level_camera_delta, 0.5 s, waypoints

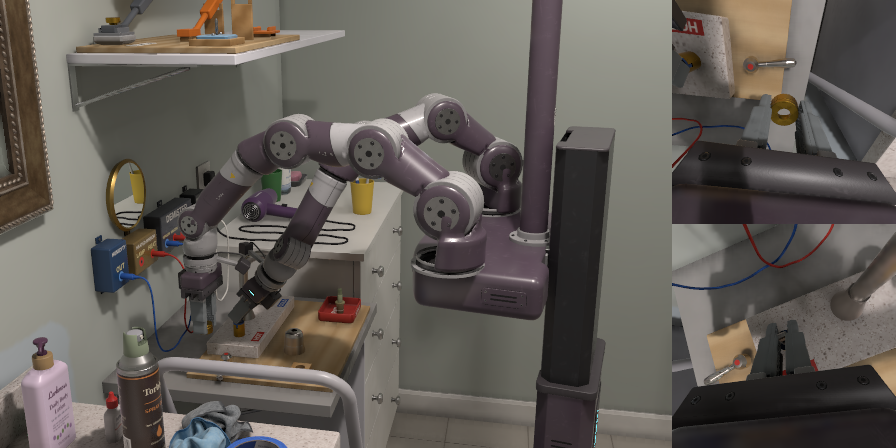R -228 687 1597, -58 76 29, 43 -1 90, 11. L -279 651 1464, 0 100 0, -28 0 -96, 31. Base. Camera 782, 0 29 96, 100 1 0

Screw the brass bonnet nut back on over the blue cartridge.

R501498498500500500527 L502499499500500500469 B500500500
